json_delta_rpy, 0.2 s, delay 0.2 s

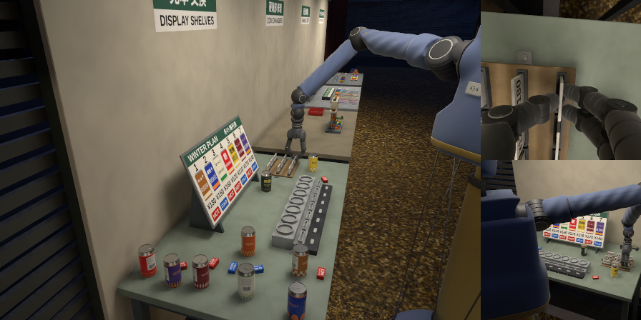R 338 -896 57, 0 0 -100, -76 64 0, 1, tips 0 -13 177, 15 11 178, -15 11 178. Base. Camera 1285 725 797, -32 -87 -38, -94 35 -1

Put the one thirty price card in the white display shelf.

{"arm": {"position": {"x": 1.3, "y": 3.5, "z": 28.7}, "grip": 0.00, "thumb": {"thumb_x": 0.0, "thumb_y": 2.3, "thumb_z": -1.5}, "index": {"index_x": 0.0, "index_y": -2.3, "index_z": -1.0}, "middle": {"middle_x": 0.0, "middle_y": -2.4, "middle_z": -1.1}}}
